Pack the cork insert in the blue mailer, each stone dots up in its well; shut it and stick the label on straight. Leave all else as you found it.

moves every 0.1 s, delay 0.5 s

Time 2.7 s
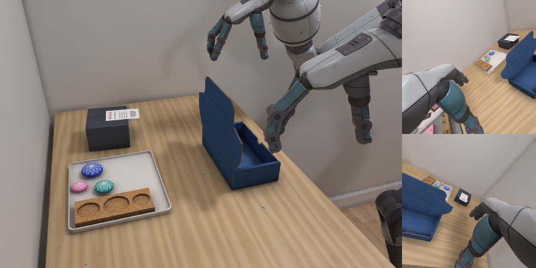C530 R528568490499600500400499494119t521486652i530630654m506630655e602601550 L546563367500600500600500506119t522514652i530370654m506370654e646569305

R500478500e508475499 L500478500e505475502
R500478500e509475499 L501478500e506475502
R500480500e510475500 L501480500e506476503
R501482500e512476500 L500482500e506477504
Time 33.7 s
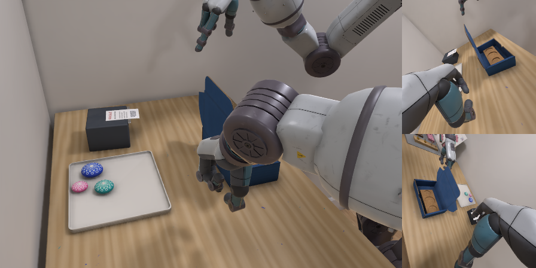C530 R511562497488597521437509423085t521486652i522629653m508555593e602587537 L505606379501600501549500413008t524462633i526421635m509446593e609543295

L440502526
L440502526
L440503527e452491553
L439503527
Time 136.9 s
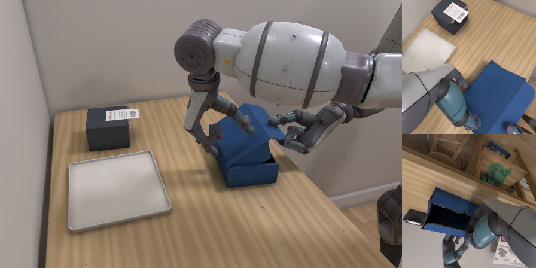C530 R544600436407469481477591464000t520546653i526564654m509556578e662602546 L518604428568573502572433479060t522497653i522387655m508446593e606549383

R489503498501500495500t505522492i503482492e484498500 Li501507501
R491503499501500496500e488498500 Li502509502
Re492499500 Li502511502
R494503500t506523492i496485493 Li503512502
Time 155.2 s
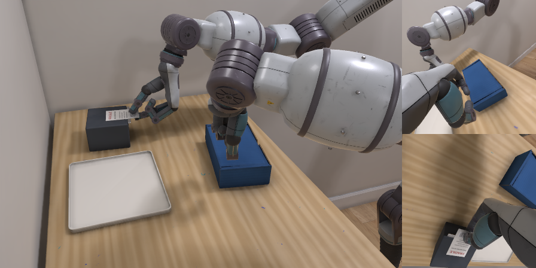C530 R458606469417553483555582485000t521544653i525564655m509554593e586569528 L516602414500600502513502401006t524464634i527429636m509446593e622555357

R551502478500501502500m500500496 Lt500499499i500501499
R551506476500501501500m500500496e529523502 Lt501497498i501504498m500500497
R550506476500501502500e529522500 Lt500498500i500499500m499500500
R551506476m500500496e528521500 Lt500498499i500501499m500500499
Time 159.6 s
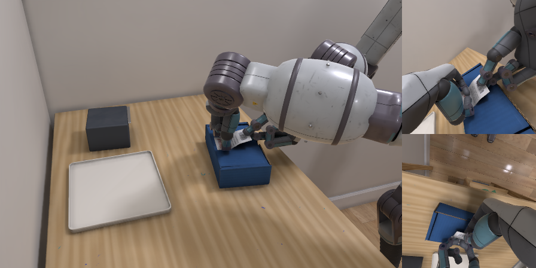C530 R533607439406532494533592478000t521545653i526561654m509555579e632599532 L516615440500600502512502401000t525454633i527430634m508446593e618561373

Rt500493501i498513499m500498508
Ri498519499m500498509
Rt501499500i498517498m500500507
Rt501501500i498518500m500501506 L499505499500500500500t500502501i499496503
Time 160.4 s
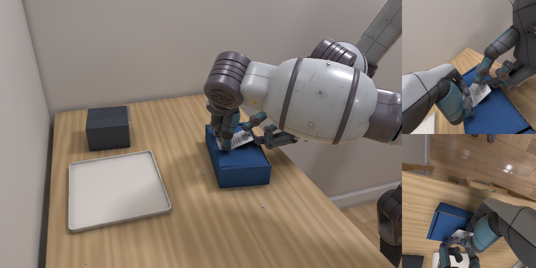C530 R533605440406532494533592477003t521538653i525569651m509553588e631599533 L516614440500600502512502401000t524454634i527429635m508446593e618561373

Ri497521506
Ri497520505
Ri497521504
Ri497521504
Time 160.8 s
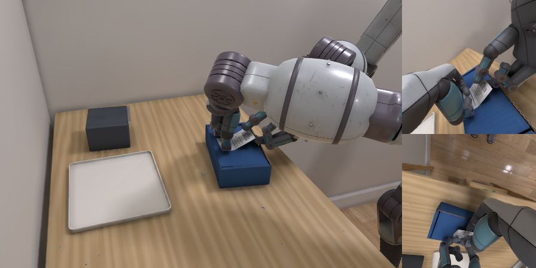C530 R533605440406533494533592478001t521541653i525570650m509554592e631599533 L516614440500600502512502401000t524454633i527429635m508446593e618561373

Ri497522504
R500506497 L501506498
Ri497522503 L503507498
R500505497 L505507499
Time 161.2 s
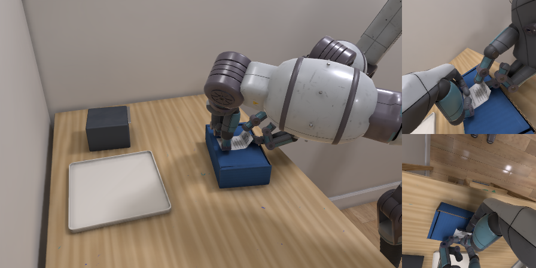C530 R533605440406533494533592478001t521541653i524572653m509554593e631599533 L516614440500600502512502401000t524454633i527429635m508446593e618561373

R501505497 L506507499
R502505497 L505507499t501501500
R503505498i497520502 L504507499
R507504498 L503507499
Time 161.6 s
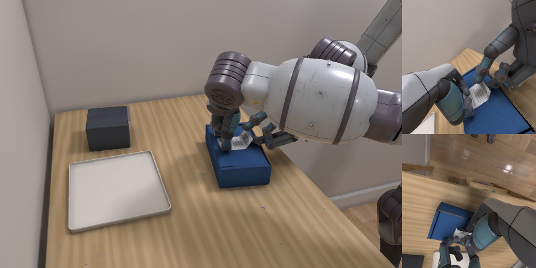C530 R533605440406532494533592478003t521541653i524574655m509554593e631599533 L516614440499600502512502401000t524455634i527429635m508446593e619562372

R511504498i497519502e511504500 L503507499
R516504499i497517502 L503507499
R521503499 L503507499t500500501
R526502501i498513501 L504506499t500500501
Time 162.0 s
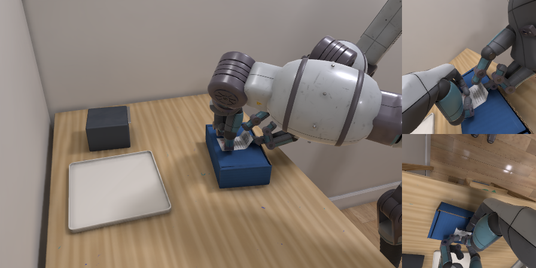C530 R533605440406532494533592478004t521541653i524576655m509554593e631599533 L518614440499600502512502401000t524455633i527429635m508446593e620563371

R530501502i498510500 L506506499t499500501
R531498503i499509500 L509507500t499500501
R527494503i499505500e516503504 L512507501i499495504
R524491503i501492499e514503502 L513506501
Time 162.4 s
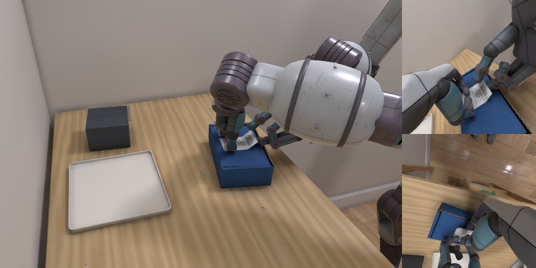C530 R538604440405532494532592478006t521541653i523581657m509554593e634600534 L519615440500600502512502401000t525455633i527430635m508446593e621563371

R521491502i502487498e511502501 L512506500
R517493502i502487498 L513507501
R512493501 L513507501
R507497501 L512507501
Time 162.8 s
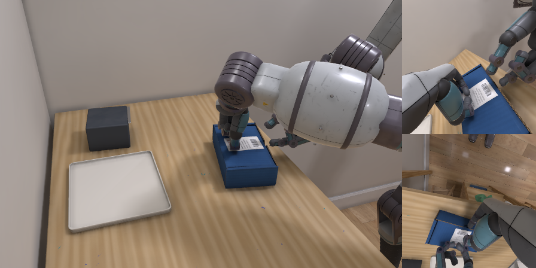C530 R550603442405532494533592477010t521541653i522590657m509554593e641601537 L522614441499600502512502401000t524454633i527429635m508446593e623565369

L511506500i499497503
L510506500
L509506500
L507506500t500500499
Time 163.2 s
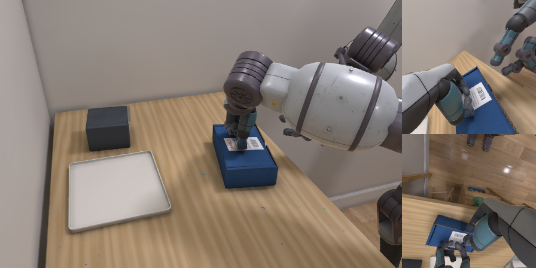C530 R557599442405532494533592477003t521541653i524576655m509554593e644602537 L527614441499600502512502401000t524454634i527428636m508446593e626567367

L505506500i499498502
hold
hold
hold
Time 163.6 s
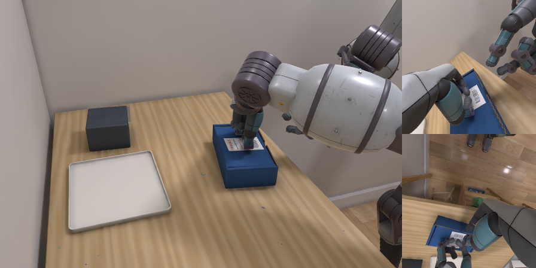C530 R558599443405532494533592477003t521541653i524575655m509554593e644602537 L530614442499600502512502401000t524455634i527428636m508446593e629569365

hold
Li499498501
R500502500
hold
L502505499
Li499499502
hold
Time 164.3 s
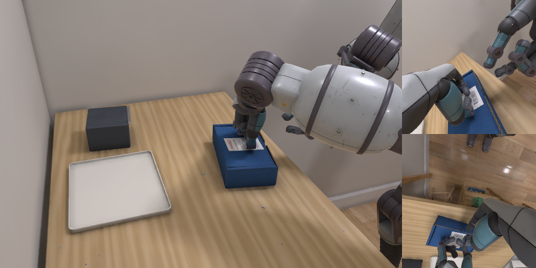C530 R558599443405532494533592477003t521541653i524575655m509554593e644602537 L531615442499600502512502401000t524454633i527428636m508446593e629569365

hold
L501501499
L502497499
L506497497500502500500
L509499497500503500500
L509503498i500501498
L507505500
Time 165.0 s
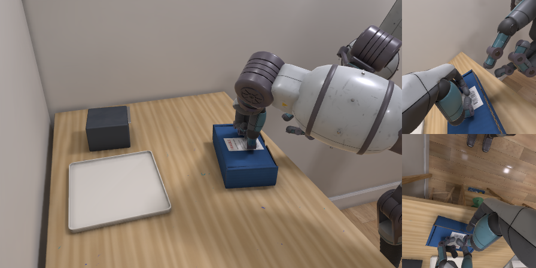C530 R558599443406532494533592477003t521541653i524575655m509554593e645602538 L531615442500600502512502401000t524454633i527429636m508446593e630569365

L504507500
L501507500
L500506500
L500506499
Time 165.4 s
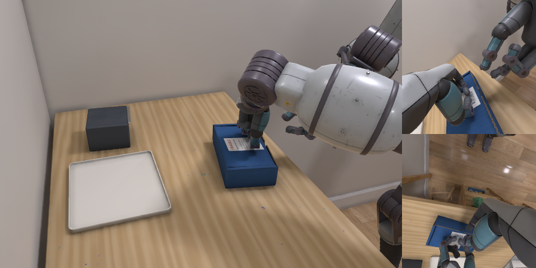C530 R558599442405532494533592477003t521541653i524575655m509554593e645602537 L534614441500600502510502400000t524454633i527428637m508446593e631569363

Lt501498500i500502500m500500499
Lt501495499i501504499m500501496
Lt501493497i501506497
Li501505498m500500496
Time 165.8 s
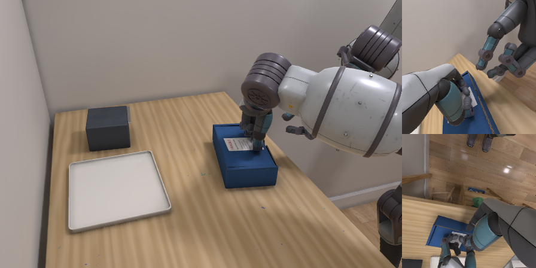C530 R558599443405532494533592477003t521541653i524575655m509554593e645602538 L535615441499600502510502400000t524454633i527429634m508446593e632570363

Lt500498499i500502500m500500496
Lt500500501i500500502m500500496
Rt500497500i499503500 L500502499t500501502i500499502
R500498501t500493500i499507500 L500492499t499508505i498492505m500500501e498496495
R500495503t500490500i499510500 L501481498t498520510i496482507m500500505e497492491
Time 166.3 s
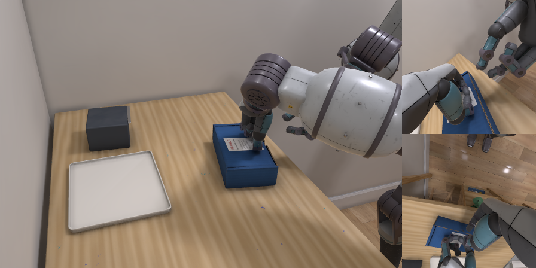C530 R558599443406532494533592477003t521541653i524575655m509554593e645602538 L535616441500600502510502400000t525450631i528433632m509446589e632570363

R501492506t500489500i499511500 L504470488t498529511i495474509m500499507
R502491507t500488500i498511500 L509467476t498523507i497479506m500500503
R503491507t500488500i498511500 L513472465t499515503i498485504m500499503
R502490508t500489500i499510500 L514476459i499493502
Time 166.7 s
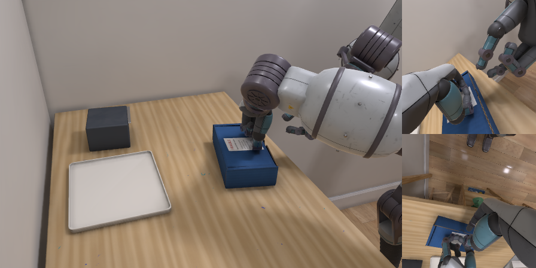C530 R558599443406532494533592477005t521540653i524576655m509554593e645602538 L535615441500600502510502400000t524451632i528433634m509446585e632570362

R502490508 L515478456
R502491507 L514478457
R501492507 L514479459
R501493506i500501500e501500501 L513481462
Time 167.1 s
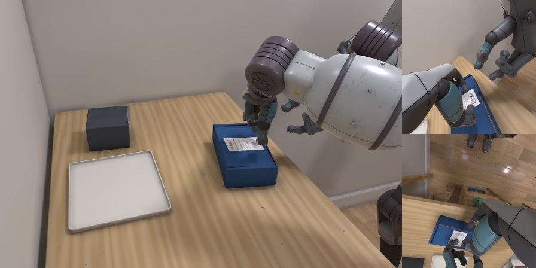C530 R558596445406532494533592477024t521527653i522590655m509554593e644601539 L538603434499600502510502400031t522478643i523407643m509446591e634566353

R501494505 L510485469
R501496503 L507490479
L504495489
hold
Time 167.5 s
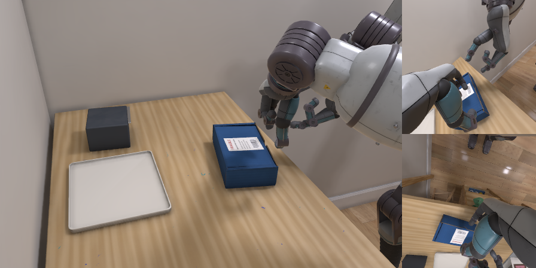C530 R559592448406532494533592477037t521518653i521597655m509554593e643601541 L543593416499600502510502400038t522482643i522402645m509445593e641562341

hold
hold
hold
hold
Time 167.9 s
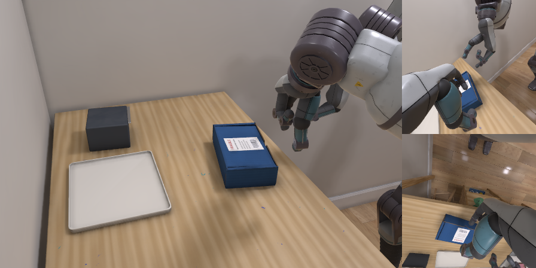C530 R560589450406532494533592477038t521518653i521598655m509554593e643601542 L548588405499600502510502400038t522482643i522402645m509445593e645560335

hold
hold
hold
hold
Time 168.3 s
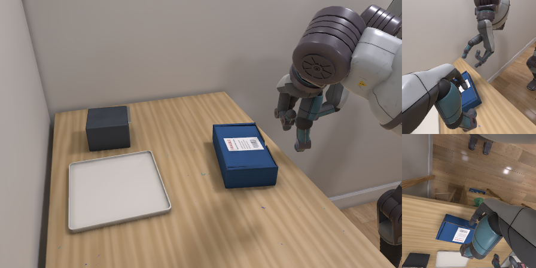C530 R559589450406532494533592477038t521518653i521598655m509554593e643601541 L548587404500600502510502400038t522482643i522402645m509445593e645560335

hold
hold
hold
hold
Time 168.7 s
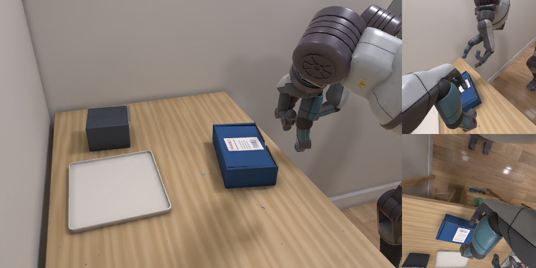C530 R559589450406532494533592477038t521518653i521598655m509554593e643601541 L548587404500600502510502400038t522482643i522402645m509445593e645560335

hold
hold
hold
hold
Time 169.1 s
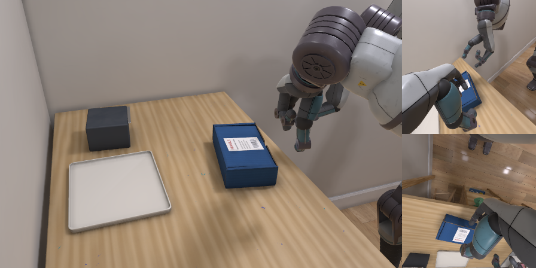C530 R559589450406532494533592477038t521518653i521598655m509554593e643601541 L548587404500600502510502400038t522482643i522402645m509445593e645560335

done
